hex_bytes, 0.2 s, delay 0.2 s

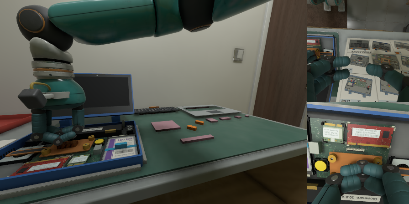R -196 138 211, 0 100 -1, -92 0 -39, 0, tips 0 25 98, 12 -14 112, -12 -12 112. L -400 -86 84, -1 100 0, -97 -1 -25, 24, tips 0 22 129, 12 -20 131, -12 -20 130. Base. Camera 164, 0 18 98, 100 0 0

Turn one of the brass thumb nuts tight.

7F58568178078036BAFF88007FA7F4800800800800800800800800800800800800CE9800800800800800800800800800800800800
